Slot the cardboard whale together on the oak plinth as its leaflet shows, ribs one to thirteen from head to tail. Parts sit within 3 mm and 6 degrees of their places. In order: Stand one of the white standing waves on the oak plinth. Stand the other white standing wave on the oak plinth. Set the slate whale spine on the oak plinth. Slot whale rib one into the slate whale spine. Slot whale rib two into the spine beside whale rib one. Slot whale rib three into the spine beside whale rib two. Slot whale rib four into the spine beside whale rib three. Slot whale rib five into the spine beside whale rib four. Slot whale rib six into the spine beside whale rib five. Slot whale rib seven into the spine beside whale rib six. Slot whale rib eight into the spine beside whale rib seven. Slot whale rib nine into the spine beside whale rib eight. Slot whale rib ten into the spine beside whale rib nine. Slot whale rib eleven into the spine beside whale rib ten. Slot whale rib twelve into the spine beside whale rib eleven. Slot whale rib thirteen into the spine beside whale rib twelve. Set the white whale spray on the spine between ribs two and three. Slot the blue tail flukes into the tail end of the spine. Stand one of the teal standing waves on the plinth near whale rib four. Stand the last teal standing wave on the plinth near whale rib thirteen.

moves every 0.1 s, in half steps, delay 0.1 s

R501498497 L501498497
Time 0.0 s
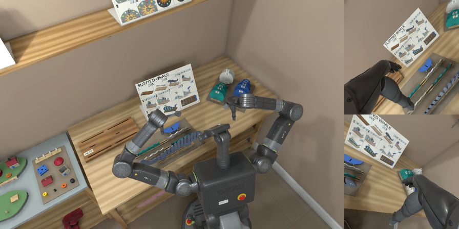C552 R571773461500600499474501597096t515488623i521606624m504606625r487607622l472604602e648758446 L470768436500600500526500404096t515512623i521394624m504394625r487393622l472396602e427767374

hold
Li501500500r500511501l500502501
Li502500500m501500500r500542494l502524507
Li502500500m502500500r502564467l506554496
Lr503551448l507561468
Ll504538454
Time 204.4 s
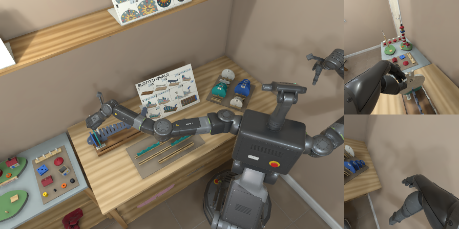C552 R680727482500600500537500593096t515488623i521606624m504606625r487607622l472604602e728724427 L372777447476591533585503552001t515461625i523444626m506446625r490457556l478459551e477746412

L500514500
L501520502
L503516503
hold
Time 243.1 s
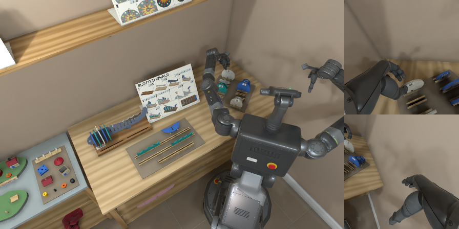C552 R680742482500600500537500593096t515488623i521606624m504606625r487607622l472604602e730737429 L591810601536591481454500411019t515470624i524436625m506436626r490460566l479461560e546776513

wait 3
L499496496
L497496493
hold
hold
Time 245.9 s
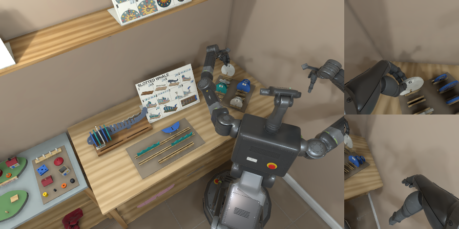C552 R680742482500600500537500593096t515488623i521606624m504606625r487607622l472604602e730737429 L589794598536592482456500410001t515463624i524446625m506446625r491459558l479460553e541770513

L464364462500488500500
L446376448500482500500
L431390437500478500500r500499499l500499499
L417408423500474500500
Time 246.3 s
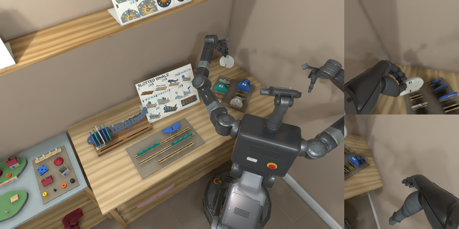C552 R680742482500600500537500593096t515488623i521606624m504606625r487607622l472604602e730737429 L579770590538592487467500406001t515463624i524446625m506446625r490458556l478459552e529764509

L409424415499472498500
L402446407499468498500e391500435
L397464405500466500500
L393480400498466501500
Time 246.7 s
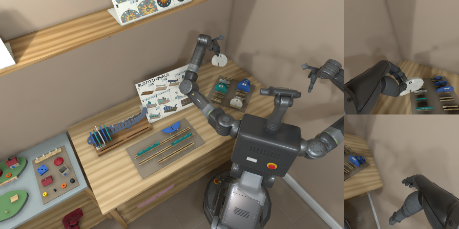C552 R680742482500600500537500593096t515488623i521606624m504606625r487607622l472604602e730737429 L560758573540592496488501401001t515463624i524446625m506446625r490458556l478458551e507763496

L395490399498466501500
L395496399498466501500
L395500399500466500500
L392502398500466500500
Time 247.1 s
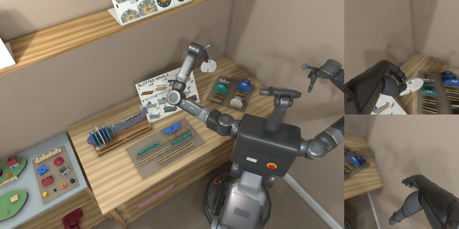C552 R680742482500600500537500593096t515488623i521606624m504606625r487607622l472604602e730737429 L539758554540592506512501401001t515463624i524446625m506446625r490458556l478458551e489765476

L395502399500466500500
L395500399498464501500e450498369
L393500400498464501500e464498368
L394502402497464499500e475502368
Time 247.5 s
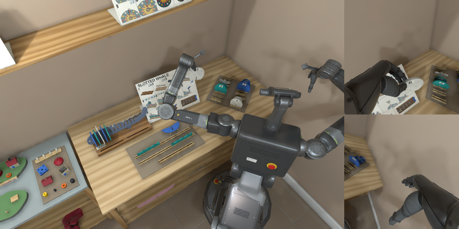C552 R680742482500600500537500593096t515488623i521606624m504606625r487607622l472604602e730737429 L517758535537591516536502407001t515463624i524446625m506446625r490458556l478458551e479764450

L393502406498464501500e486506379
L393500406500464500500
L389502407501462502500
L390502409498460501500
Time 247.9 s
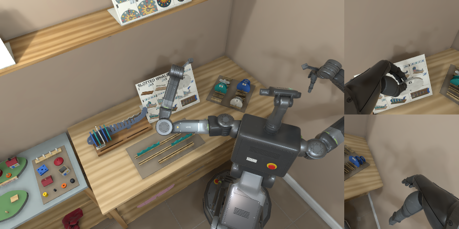C552 R680742482500600500537500593096t515488623i521606624m504606625r487607622l472604602e730737429 L495759517532591525558502419001t515463624i524446625m506446625r490458556l478458551e477765425

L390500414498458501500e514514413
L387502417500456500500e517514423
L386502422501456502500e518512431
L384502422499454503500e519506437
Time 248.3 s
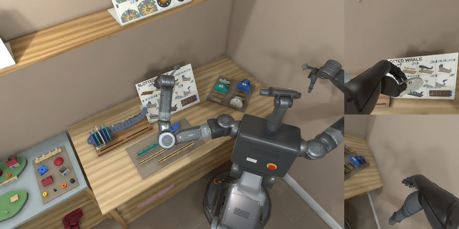C552 R680742482500600500537500593096t515488623i521606624m504606625r487607622l472604602e730737429 L472760500524591533579502439001t515463624i524446625m506446625r490458556l478458551e480768409

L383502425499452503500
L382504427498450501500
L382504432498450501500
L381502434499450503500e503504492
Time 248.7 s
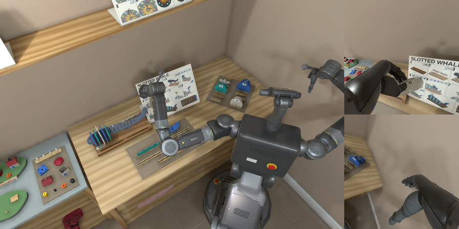C552 R680742482500600500537500593096t515488623i521606624m504606625r487607622l472604602e730737429 L448761486512591539595501468001t515463624i524446625m506446625r490458556l478458551e484767400

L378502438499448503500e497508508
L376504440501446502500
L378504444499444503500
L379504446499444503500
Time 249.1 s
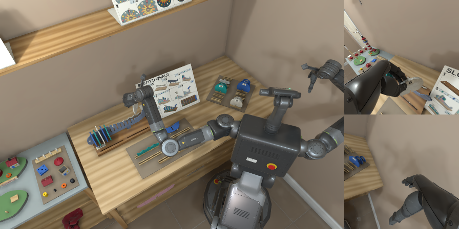C552 R680742482500600500537500593096t515488623i521606624m504606625r487607622l472604602e730737429 L422762473497591540600502504001t515463624i524446625m506446625r490458556l478458551e483767402

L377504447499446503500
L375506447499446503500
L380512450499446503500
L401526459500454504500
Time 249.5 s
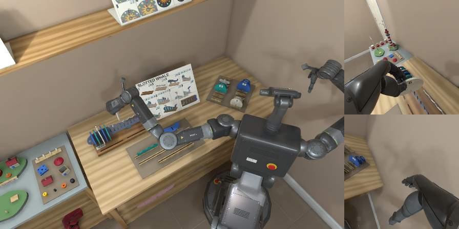C552 R680742482500600500537500593096t515488623i521606624m504606625r487607622l472604602e730737429 L397764461483592536592501540001t515463624i524446625m506446625r490458556l478458551e481760409

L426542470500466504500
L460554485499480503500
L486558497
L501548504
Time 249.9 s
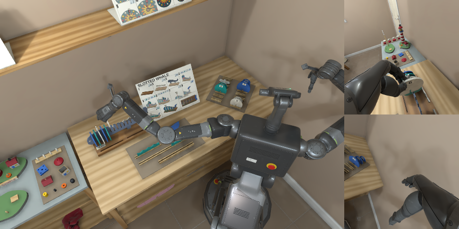C552 R680742482500600500537500593096t515488623i521606624m504606625r487607622l472604602e730737429 L387775457477592532584502554001t515463624i524446625m506446625r490458556l478458551e479763413

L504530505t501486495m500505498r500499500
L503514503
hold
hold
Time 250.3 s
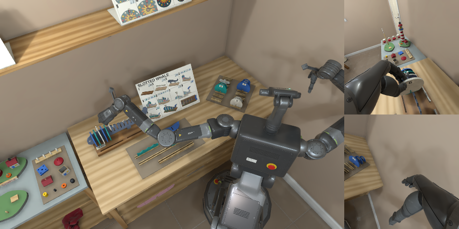C552 R680742482500600500537500593096t515488623i521606624m504606625r487607622l472604602e730737429 L387779457476592532584503554001t515462624i524446625m507446625r490457556l478458551e480766412

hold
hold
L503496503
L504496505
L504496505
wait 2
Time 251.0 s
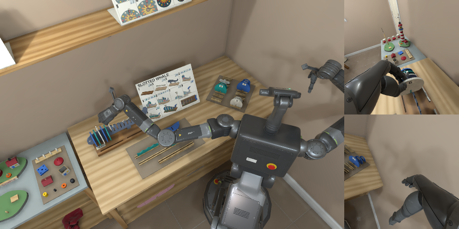C552 R680742482500600500537500593096t515488623i521606624m504606625r487607622l472604602e730737429 L387779458476592532584503554001t515462624i524446625m507446625r490457556l478458551e480766412

L504500500505496509500
L504504500510494515500
L504514499509494514500
L503520501
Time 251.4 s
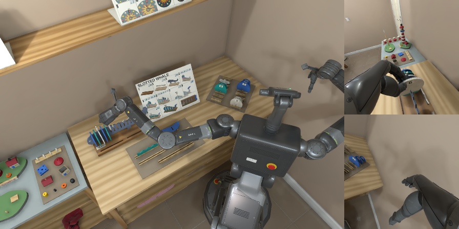C552 R680742482500600500537500593096t515488623i521606624m504606625r487607622l472604602e730737429 L387780457469588536582506557001t515462624i524446625m507446625r490457556l478458551e481769409

L503516501
L503506503
hold
hold
hold
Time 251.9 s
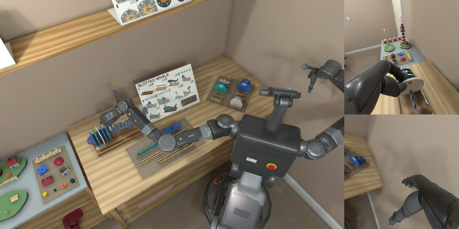C552 R680742482500600500537500593096t515488623i521606624m504606625r487607622l472604602e730737429 L387783458469588536582506557001t515462624i524446625m507446625r490457556l478458551e481771408

L503520501
L503544501
L503560501
L502558499502500499500
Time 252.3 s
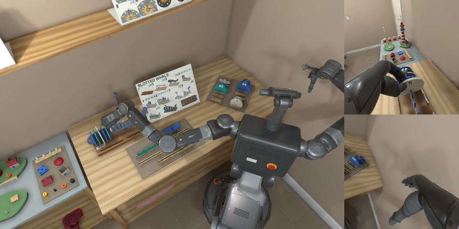C552 R680742482500600500537500593096t515488623i521606624m504606625r487607622l472604602e730737429 L387790458468588536582506557001t515462624i524446625m507446625r490457556l478458551e481775407

L504558500
L504554500
L504542500
L503526501
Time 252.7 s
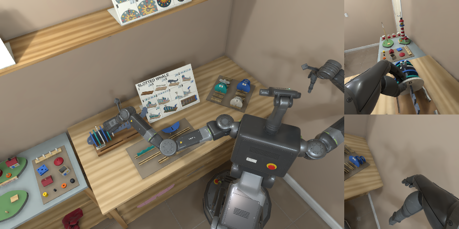C552 R680742482500600500537500593096t515488623i521606624m504606625r487607622l472604602e730737429 L387801457469588537582505557001t515462624i524446625m507446625r490457556l478458551e483780405

hold
L503500501
hold
Li498505498m499506497
hold
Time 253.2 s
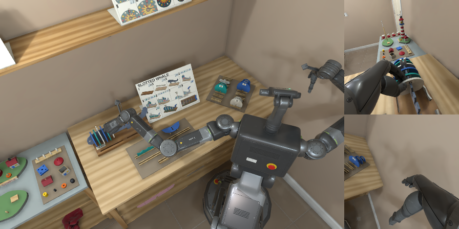C552 R680742482500600500537500593096t515488623i521606624m504606625r487607622l472604602e730737429 L387803458469588537582505557001t515462624i524446625m507446625r490457556l478458551e483781405

L503494501t501493498i499502499m499503499
L505492502t501500500i501500500m501500500
L506486504t500501500i501499500m501499500
L508478503t500502500i500499500m501498500
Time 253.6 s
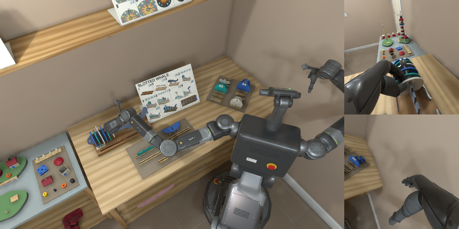C552 R680742482500600500537500593096t515488623i521606624m504606625r487607622l472604602e730737429 L387802458469588537582505557004t515464624i524445625m507445626r490457556l478458551e483781405

L508470503t500502500i500498500m500497500
L511462500t500503500i500498500m500497500
L513456499t500506500i500493500m499492500r500502503l500501503
L516454502500504500500t500504500r500503504
